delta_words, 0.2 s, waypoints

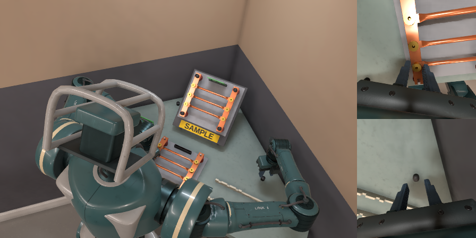R 394 1119 601, 0 100 1, 99 0 14, 36. L -109 1112 661, 0 100 1, 66 0 -75, 28. Base. Camera 1178, 1 78 62, 100 -2 0

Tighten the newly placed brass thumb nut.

R right 0 L right 1 down 1 ccw 55 B500500500
